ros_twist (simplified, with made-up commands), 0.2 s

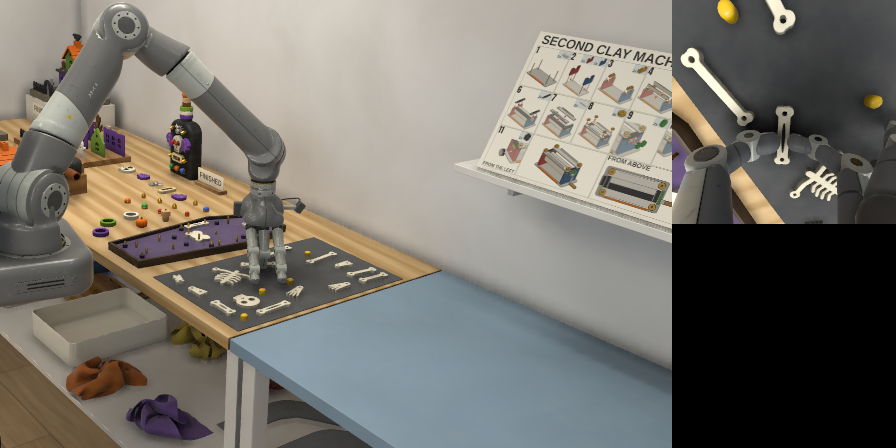R 570 3 9, 0 0 -100, -28 -96 0, 7, tips 0 -17 159, 30 124 157, 0 14 162, -30 124 157. Base. Camera -275 -1666 786, 50 80 -34, 86 -51 7

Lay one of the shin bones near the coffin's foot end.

twist: {linear: {x: 0.000, y: 0.000, z: 0.002}, angular: {x: 0.00, y: 0.00, z: 0.00}}
gripper: {position: 0.000}
thumb: {thumb_x: 0.000, thumb_y: -0.005, thumb_z: -0.003}
index: {index_x: 0.000, index_y: -0.025, index_z: 0.023}
middle: {middle_x: 0.000, middle_y: 0.005, middle_z: -0.010}
ring: {ring_x: 0.000, ring_y: -0.025, ring_z: 0.023}
cmd_vel: {linear: {x: 0.000, y: 0.000}, angular: {z: 0.00}}
